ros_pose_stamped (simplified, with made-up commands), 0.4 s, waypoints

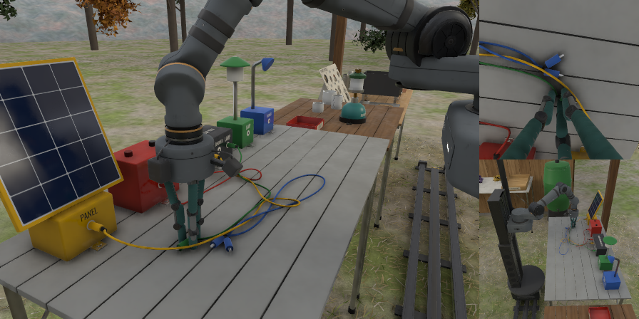R 555 216 813, 0 0 -100, -76 65 0, 16. Base. Camera 217 681 1195, 42 -83 -36, -89 -45 0
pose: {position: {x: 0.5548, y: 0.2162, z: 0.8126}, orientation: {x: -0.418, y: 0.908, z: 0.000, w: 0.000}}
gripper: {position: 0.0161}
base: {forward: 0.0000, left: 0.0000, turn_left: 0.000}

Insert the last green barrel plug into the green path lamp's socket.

pose: {position: {x: 0.5486, y: 0.1822, z: 0.8208}, orientation: {x: -0.418, y: 0.908, z: -0.001, w: -0.001}}
gripper: {position: 0.0000}
